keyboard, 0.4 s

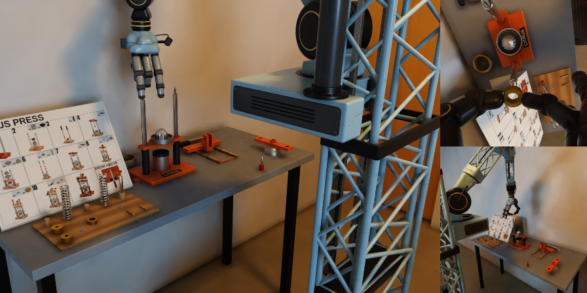R -246 302 1415, -2 100 3, 42 4 -90, 23, tips 0 -25 158, 30 95 176, 0 21 159, -30 95 176. Base. Camera 629, 0 34 94, 100 -1 0

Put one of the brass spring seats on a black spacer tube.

> d2 f27 x9
